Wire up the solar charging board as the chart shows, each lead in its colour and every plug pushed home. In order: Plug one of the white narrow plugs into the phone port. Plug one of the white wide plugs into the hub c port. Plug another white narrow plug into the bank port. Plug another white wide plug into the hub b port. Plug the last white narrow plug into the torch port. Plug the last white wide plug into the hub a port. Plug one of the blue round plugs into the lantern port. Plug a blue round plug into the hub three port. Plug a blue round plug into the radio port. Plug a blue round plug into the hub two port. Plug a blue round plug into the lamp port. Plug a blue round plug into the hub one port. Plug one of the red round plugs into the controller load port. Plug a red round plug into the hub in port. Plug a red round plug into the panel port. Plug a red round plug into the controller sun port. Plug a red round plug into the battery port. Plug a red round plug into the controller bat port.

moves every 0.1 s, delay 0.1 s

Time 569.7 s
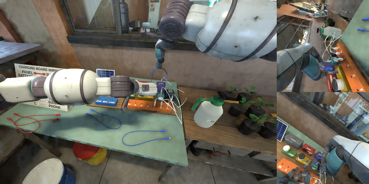C542 R526564373500600500515500599000t524548634i528564636m509555580e624526292 L514602365508568573401512500011t521464654i523420655m509446593e370556312

hold
hold
hold
L505503504501500500500
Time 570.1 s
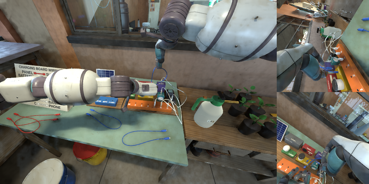C542 R526564373500600500515500599000t524548634i528564636m509555580e624526292 L514602365508568573401512500011t521464654i523420655m509446593e370556312

L509505508502500500500
L511508511503500500500
L509509513504500500500
L505510512
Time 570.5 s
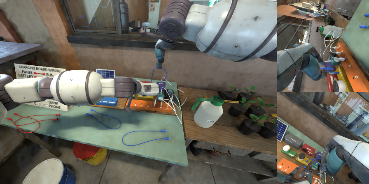C542 R526564373500600500515500599000t524548634i528564636m509555580e624526292 L517604368508566575401512500011t521464654i523420655m509446593e373559314

L502509510503500500500
R500500500500499500500 L501507508
R500500500 L501506506502500500500
L501503504
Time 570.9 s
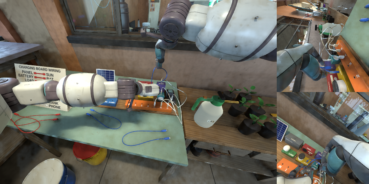C542 R526564373500600500514500599000t524548634i528564636m509555580e624526292 L518607372508564577401512501011t521464654i523420655m509446593e375562314

L500501502
hold
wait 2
L500500499
hold
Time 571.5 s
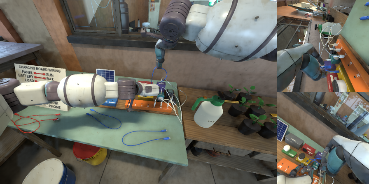C542 R526564373500600500514500599000t524548634i528564636m509555580e624526292 L518608373508563577401512501011t521464654i523420655m509446593e375563314

L499500499
hold
hold
hold
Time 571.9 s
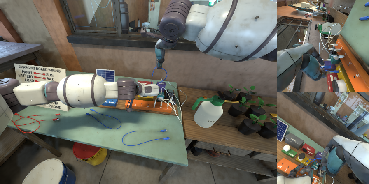C542 R526564373500600500514500599000t524548634i528564636m509555580e624526291 L518608372508563577401512501011t521464654i523420655m509446593e375563314

L501500500t500496500i500502500
Lt500493500i500505500
L501499500
Lt500494500i501505500
Lt500494500i501505500
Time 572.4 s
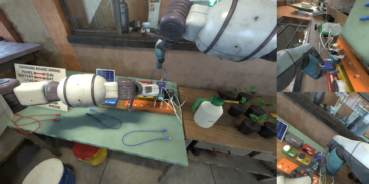C542 R526564373500600500514500599000t524548634i528564636m509555580e624526291 L518608372508563577401512501003t521458654i524424655m509446593e375563314

Lt500494500i501505500
Lt500494500i500505500
Lt500494499i500505500
Lt500498499i500502499
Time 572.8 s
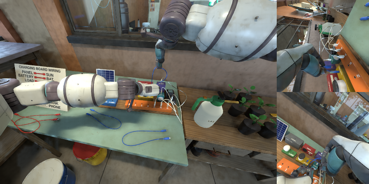C542 R526564373500600500514500599000t524548634i528564636m509555580e624526291 L518607372508563577401512501000t521452654i524429655m509446593e375563314

Lt500493498i501507498m500500499
Lt501489497i502511497m500501496
Li502511497
Lt501489497m500500496
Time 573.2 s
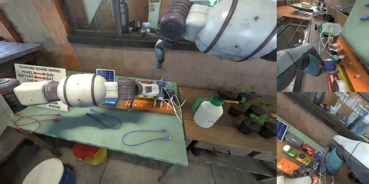C542 R526564373500600500514500599000t524548634i528564636m509555580e624526291 L518607372508563577401512501000t521451654i524430655m509446592e375563314

Lm500500497
Lt501495498i501505498m500500499
Lt500506499i499496499m500500503
Lt500513499i498490499m500499505
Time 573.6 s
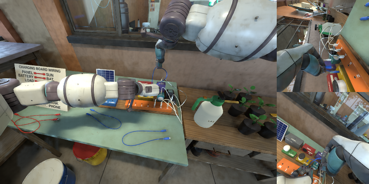C542 R526564373500600500514500599000t524548634i528564636m509555580e624526291 L518607372508563577401512501000t521451654i525430655m509446587e375563314

Lt500514500i498489500m500499505
Lt500510500
Lt500504500
Li500499500
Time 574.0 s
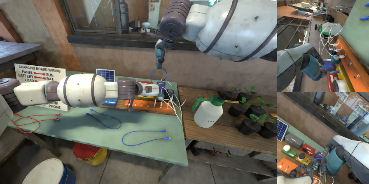C542 R526564373500600500514500599000t524548634i528564636m509555580e624526291 L518607372508563577401512501011t521464653i523420655m509445593e375563314

Lt500499500
L500500499
hold
hold
hold
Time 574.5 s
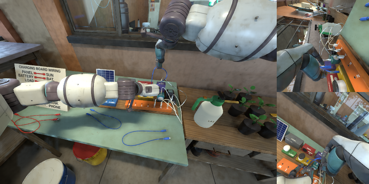C542 R526564373500600500514500599000t524548634i528564636m509555580e624526291 L518607372508563577401512501011t521464653i523419655m509445593e375563314

hold
hold
hold
L500501499
L501502498
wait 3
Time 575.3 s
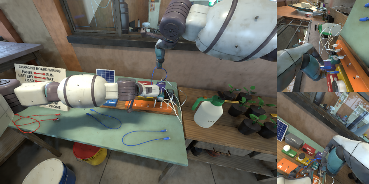C542 R526564373500600500514500599000t524548634i528564636m509555580e624526291 L518608372508563577401512501011t521464653i523419655m509445593e375564314

Lt500497500i500503500
L500499501t500496500i500505500
Lt500496500
Lt500496500i501505500
Lt500496500i501505500
Li501505500
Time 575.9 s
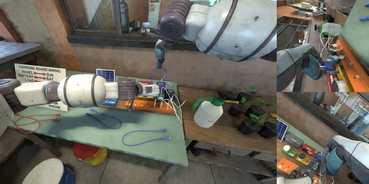C542 R526564373500600500514500599000t524548634i528564636m509555580e624526291 L518608372508563577401512501004t521460653i524424655m509445593e376563314

Lt500496500i500505500
Lt500496500i500505500
Lt500496500i501505500
Lt500498500
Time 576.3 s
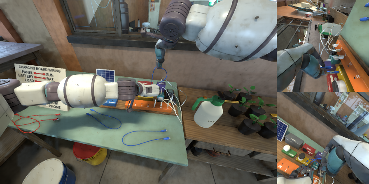C542 R526564373500600500514500599000t524548634i528564636m509555580e624526291 L518608372508563577401512501000t521455653i524431655m509445593e376563314

Lt500498499i500504498m500500499
Lt501492498i501509497m500501496
R499502499 L499502499t501490497i502510497
R497513495 L497508495499500499500m500500496
